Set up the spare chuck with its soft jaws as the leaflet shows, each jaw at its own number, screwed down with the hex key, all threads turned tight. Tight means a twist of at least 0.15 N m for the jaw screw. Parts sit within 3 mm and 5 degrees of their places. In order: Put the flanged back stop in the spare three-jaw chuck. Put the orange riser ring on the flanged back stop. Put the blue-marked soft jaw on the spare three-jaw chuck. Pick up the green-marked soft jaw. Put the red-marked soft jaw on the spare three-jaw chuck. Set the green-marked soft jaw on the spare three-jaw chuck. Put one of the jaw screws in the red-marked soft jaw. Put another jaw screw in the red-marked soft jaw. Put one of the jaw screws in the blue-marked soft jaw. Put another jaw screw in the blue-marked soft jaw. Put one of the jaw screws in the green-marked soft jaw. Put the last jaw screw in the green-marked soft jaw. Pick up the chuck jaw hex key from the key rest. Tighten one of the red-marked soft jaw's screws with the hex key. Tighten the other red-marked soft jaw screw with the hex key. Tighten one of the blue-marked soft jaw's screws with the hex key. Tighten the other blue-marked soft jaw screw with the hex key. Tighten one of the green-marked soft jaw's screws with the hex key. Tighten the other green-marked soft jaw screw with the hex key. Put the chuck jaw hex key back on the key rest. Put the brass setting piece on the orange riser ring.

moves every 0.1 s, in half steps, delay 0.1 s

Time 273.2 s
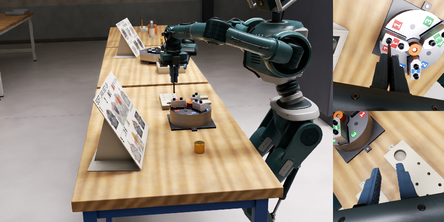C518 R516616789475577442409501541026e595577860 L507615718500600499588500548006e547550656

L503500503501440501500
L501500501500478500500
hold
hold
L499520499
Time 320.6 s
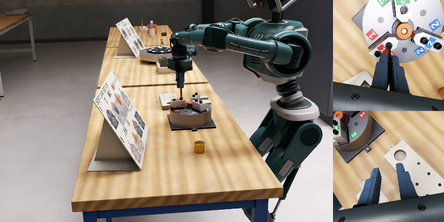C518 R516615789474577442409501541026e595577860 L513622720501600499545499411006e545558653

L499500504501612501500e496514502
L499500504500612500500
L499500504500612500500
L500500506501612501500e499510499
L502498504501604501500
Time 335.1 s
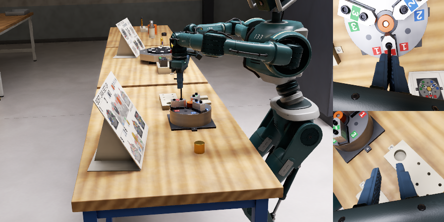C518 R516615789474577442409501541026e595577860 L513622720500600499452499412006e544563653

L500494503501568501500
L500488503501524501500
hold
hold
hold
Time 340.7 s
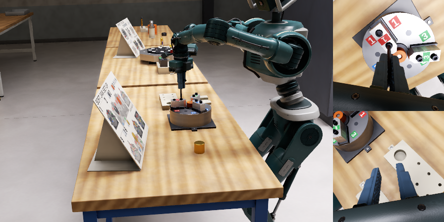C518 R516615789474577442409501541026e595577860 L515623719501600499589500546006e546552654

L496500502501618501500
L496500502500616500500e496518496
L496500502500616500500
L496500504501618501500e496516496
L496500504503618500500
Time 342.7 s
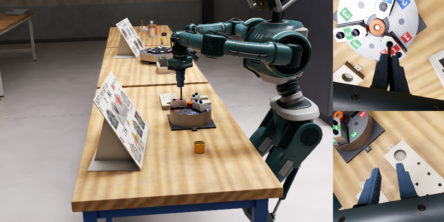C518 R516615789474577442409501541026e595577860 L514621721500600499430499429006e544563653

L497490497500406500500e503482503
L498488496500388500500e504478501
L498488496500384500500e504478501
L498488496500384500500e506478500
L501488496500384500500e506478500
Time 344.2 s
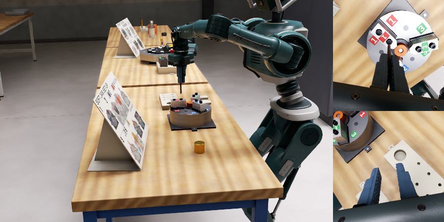C518 R516616789475577442409501541026e595577860 L515616719500600499564501577006e549546655

L502500504500384500500e509474514
L502500504500384500500
L502498504500382500500e512472516
L500500503500382500500
L497500503500384500500e514472523
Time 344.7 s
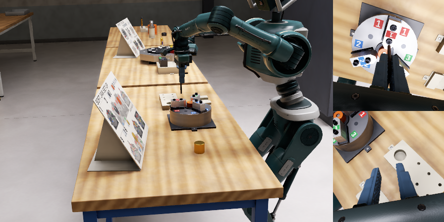C518 R516616789475577442409501541026e595577860 L515616720501600499451501587006e551539659

L497500503500384500500
L497500503499382501500
L497500503499390501500
L497500500500432500500e502496504
hold
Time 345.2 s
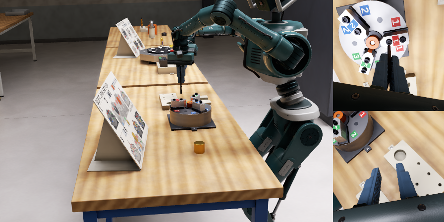C518 R516615789474577442409501541026e595577860 L514616721501600499402501520006e554534664

L500500500
hold
hold
hold
L500520500
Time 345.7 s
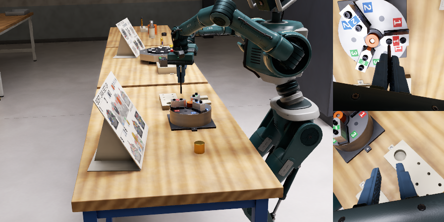C518 R516615789474577442409501541026e595577860 L514616721500600499402501520006e554535664

L500536500
L500530500
L500514500
L501508499
L501508499
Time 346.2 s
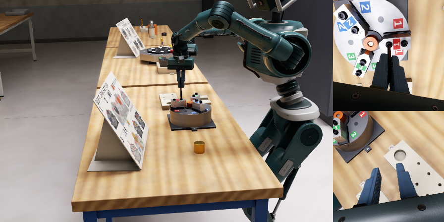C518 R516615789474577442409501541026e595577860 L514622721500600499402501520006e552537664

L499506499500498500500
hold
hold
L500504497
L501502496
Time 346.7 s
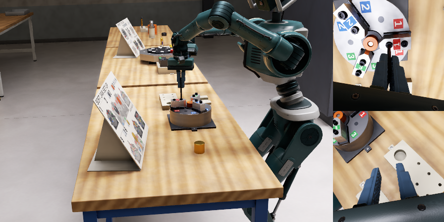C518 R516616789475577442409501541026e595577860 L514622721500600499402500519006e552537664

L503498497
L503498500
L503498503
L502498504
L500500503
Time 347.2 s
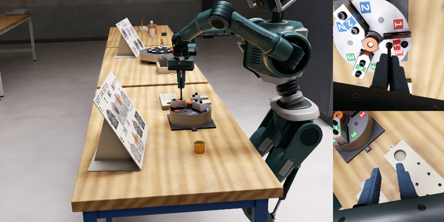C518 R516615789475577442409501541026e595577860 L514622721500600499402500519006e552537665

L497500503
hold
L497500500
L499500499
L498500496
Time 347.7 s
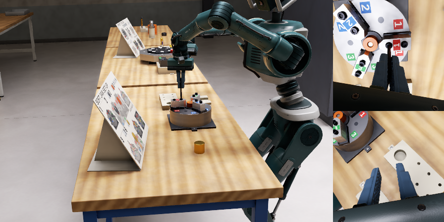C518 R516615789474577442409501541026e595577860 L514622721501600499402501519006e552538664

L500500497
L503500497
L501502499
L501502501
hold
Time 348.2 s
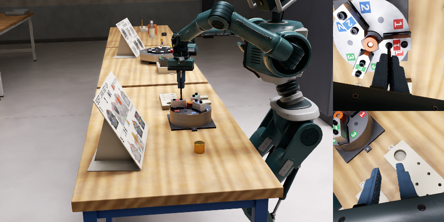C518 R516615789475577442409501541026e595577860 L514622721500600499402500519006e552538664

L500502500
hold
hold
L503500500500546500500
L503500500500594500500e491518483
L504500498500610500500
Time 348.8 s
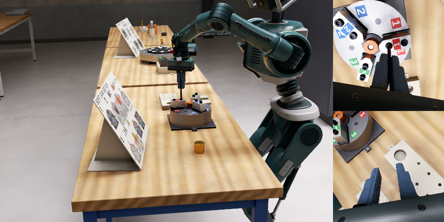C518 R516615789474577442409501541026e595577860 L515623721500600499420501560006e551540662

L503500497501608499500
L501500499501608499500e491526481
L500500497501610499500
L500500497500610500500e492522485
L500500497500610500500
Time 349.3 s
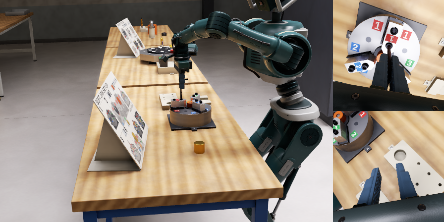C518 R516615789474577442409501541026e595577860 L515623720501600499511501599006e548547657

L499500499500610500500
L499500499500610500500e494520489
L497500497503610500500
L496500499503610500500e495518490
L497500500500610500500
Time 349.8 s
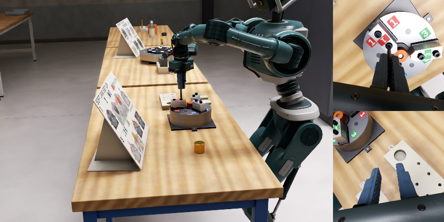C518 R516615789474577442409501541026e595577860 L515623719501600499586500550006e546553654

L496498502500610500500
L496498502500610500500e496518496
L496498502503610500500
L497500503501610501500e497514497
L497500503501610501500
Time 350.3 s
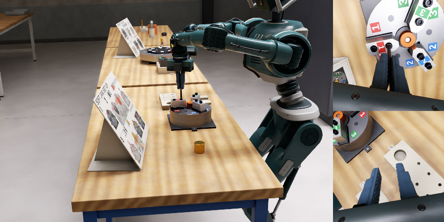C518 R516616789475577442409501541026e595577860 L514623719500600498581499442006e545558653

L496500504501610501500e497512500
L499500504501604499500
L499500504500576500500
L500500503501548501500
L499500501503534500500
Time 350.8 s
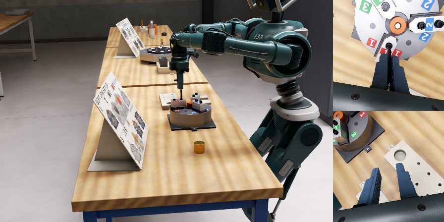C518 R516615789474577442409501541026e595577860 L513623720500600498522498402006e544561653

L499500501501530499500
L500500503500530500500e500500500
L500500503501532501500
L500500503501532501500
L500500503500532500500
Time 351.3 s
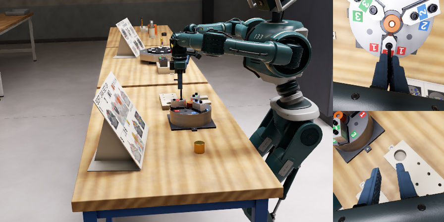C518 R516615789474577442409501541026e595577860 L513623720500600499493499400006e544562653

L500500503500532500500
L500500503500532500500
L500500500500500500500
hold
hold
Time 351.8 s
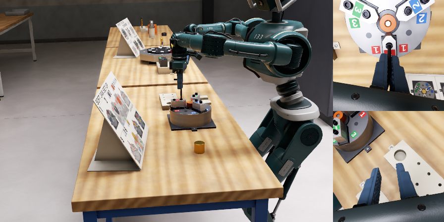C518 R516615789475577442409501541026e595577860 L513623720500600498484498401006e544563653

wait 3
L500494500
L500486500500492500500
L504478498500456500500
L508476497500416500500e507474495
L507478495500396500500e508468497
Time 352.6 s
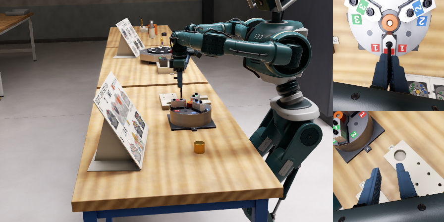C518 R516615789474577442409501541026e595577860 L514619720500600498517498401006e545560653

L507480495500392500500e508474494
L510482495500392500500e508478494
L512486492500394500500e510476492
L517490491500394500500e509476490
L519494488500394500500e511476488
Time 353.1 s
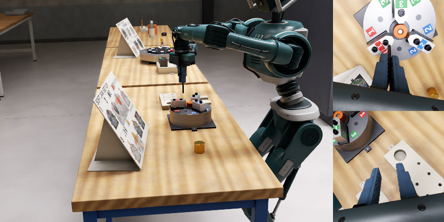C518 R516615789475577442409501541026e595577860 L517615718500600499588499453006e547553651

L522500488501392499500e512476487
L522500488501392499500e513476485
L523500486500392500500e514474488
L523500486500394500500e515474489
L522500488500394500500e517472491
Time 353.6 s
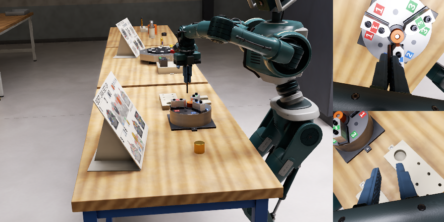C518 R516616789475577442409501541026e595577860 L523615715500600499581500559006e551546647

L522500488500394500500e517470494
L523498486499392499500e518468495
L523498486500392500500e520468496
L522500488500394500500e521468498
L522500488500394500500e521466500
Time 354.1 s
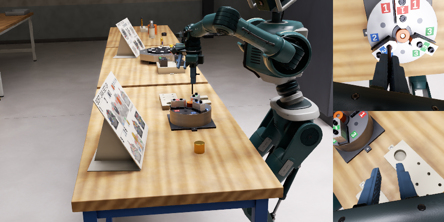C518 R516616789475577442409501541026e595577860 L529615712500600499503501600006e556537646

L522500488500392500500e523464502
L523500486500392500500e526462505
L523500486500392500500e529462507
L522500488500400500500e527464509
L512500492500440500500
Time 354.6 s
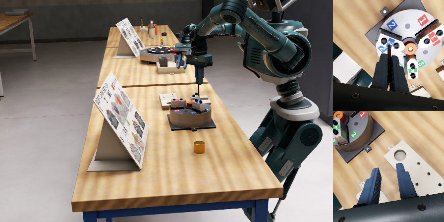C518 R516616789475577442409501541026e595577860 L536615708500600499412501548006e563527647

L504498498500478500500
L500500500
hold
L500500500
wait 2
L500520500500502500500
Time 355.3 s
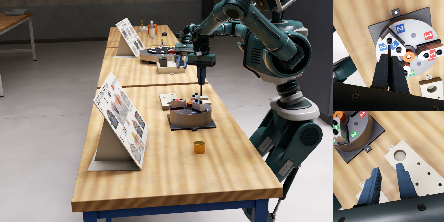C518 R516615789475577442409501541026e595577860 L536615707500600499408501540006e564526647

L499536499
L499530499
L500514500
L500508500
L500508500
